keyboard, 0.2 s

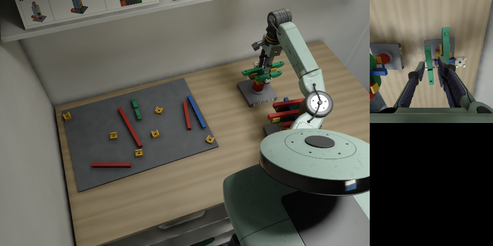R 364 1017 1032, -1 100 -1, -23 1 97, 30. Base. Camera 1250, 1 81 58, 100 -1 0

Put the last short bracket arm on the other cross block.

> a45 f1 s8 e5 j1
